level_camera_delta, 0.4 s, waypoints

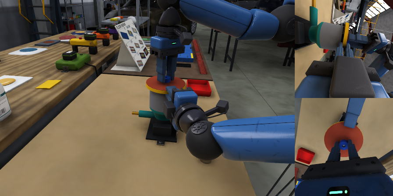R 61 224 602, 0 100 0, -81 0 -58, 27. L 73 249 538, -19 0 98, 0 -100 0, 10. Base. Camera 416, 1 44 90, 100 -1 0

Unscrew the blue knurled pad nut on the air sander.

R501499500500398500473 L500500500500500500490 B500500500
